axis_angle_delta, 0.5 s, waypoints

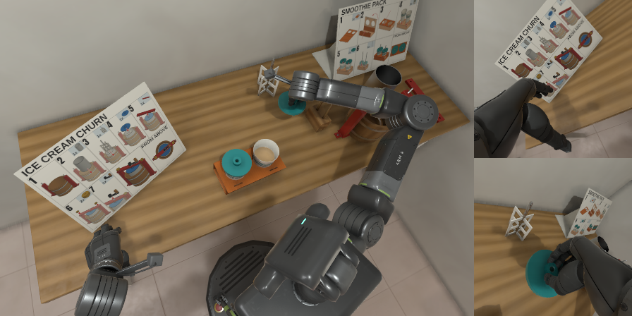R 466 -408 194, 0 -1 -100, 45 -89 1, 18, tips 15 32 123, 22 65 125, 3 65 125, -13 60 122, -27 62 109. L 379 282 195, 0 0 -100, -99 17 0, 96, tips 15 12 123, 21 -104 125, 4 -106 125, -13 -107 121, -28 -104 102. Base. Camera 170 149 949, 29 -32 -90, -62 -78 8

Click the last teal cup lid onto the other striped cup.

right position: -7.2 17.5 -0.1; rotation: 0.01 0.01 1.00 27.9; gripper: 0.4; thumb: 0.2 2.6 -1.1; index: -0.1 -2.0 -0.7; middle: 0.1 -1.0 -0.4; ring: 0.0 0.0 0.0; little: 0.0 0.0 0.0
left position: 0.0 0.1 0.0; rotation: 0.19 -0.98 -0.05 0.1; thumb: 0.1 0.0 0.0; index: 0.0 -0.2 0.0; middle: 0.0 0.0 0.0; ring: 0.0 0.0 0.0; little: 0.0 0.0 0.0
base: 0.0 0.0 0.0
